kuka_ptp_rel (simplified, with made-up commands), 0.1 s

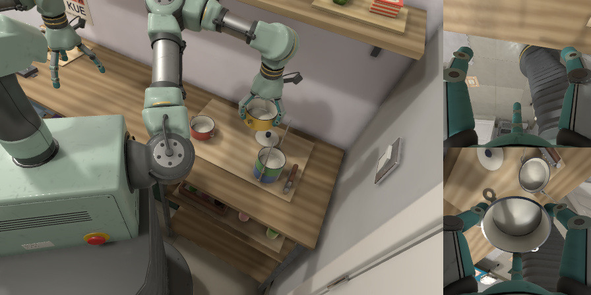R joints 115 -1 83 122 38 99 -128, 265 -500 296, 4 -4 -100, -91 41 -6, 95, tips 0 -57 147, 47 27 147, -47 27 147. L joints 111 19 -96 88 -107 112 -58, 506 61 299, 0 0 -100, 0 -100 0, 142, tips 0 82 147, 71 -41 147, -71 -41 147. Torso joints 371. Base. Camera -298 -219 854, 61 -19 -77, -18 -98 10

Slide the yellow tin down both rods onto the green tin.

R: PTP_REL {A1 0.95, A2 2.79, A3 -0.21, A4 -1.84, A5 -0.03, A6 -0.55, A7 -1.77}
R: GRIP(79.7)
